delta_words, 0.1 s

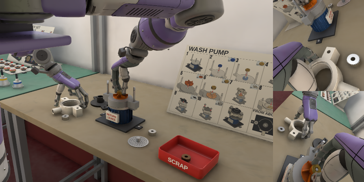R -51 289 824, 0 100 0, -62 0 79, 14, tips 13 31 124, 25 60 126, 7 61 125, -10 41 57. L -261 390 913, 0 100 1, -100 0 2, 96, tips 15 12 123, 24 -105 124, 6 -107 126, -10 -40 66. Base. Camera 416, 1 33 94, 100 -3 0

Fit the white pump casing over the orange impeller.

R near 1 cw 13 close 14t505529489i497485494m499487494r500501499 L right 0t500500500m500500500r500500500
